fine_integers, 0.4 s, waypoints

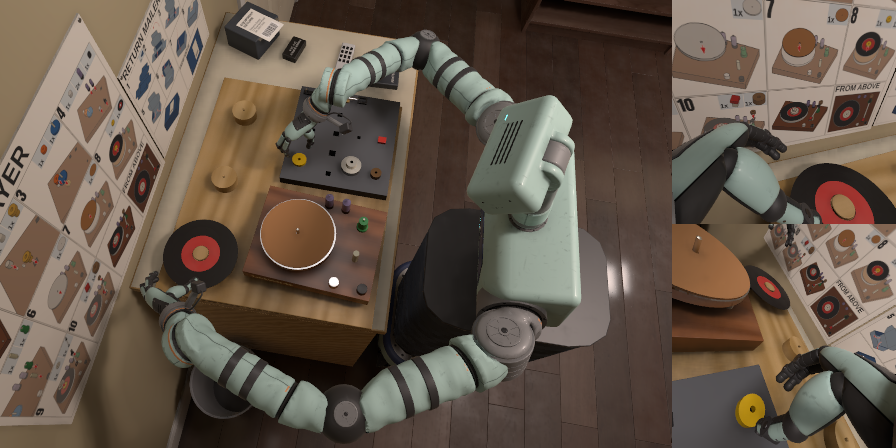R 570 -200 97, -1 1 -100, 86 51 0, 42, tips 13 12 105, 20 67 105, 5 67 105. L 752 190 157, 1 -71 -71, -100 -6 4, 70, tips 13 2 105, 18 -81 105, 4 -81 105. Base. Camera 421 405 1095, 2 -39 -92, -99 -16 4
57020,-20001,9716,-15579,-27192,-38,4218,1264,1215,10484,1978,6711,10523,516,6676,10485,75228,19012,15653,18182,-16933,7156,7015,1266,212,10450,1752,-8069,10527,377,-8057,10541,0,0,0

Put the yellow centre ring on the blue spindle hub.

56867,-19899,5346,-15632,-27264,-18,4262,1278,1180,10487,1994,6643,10548,512,6689,10484,75119,19207,15666,18206,-16934,7170,6989,1276,158,10453,1752,-8101,10523,382,-8075,10541,6,3,-1
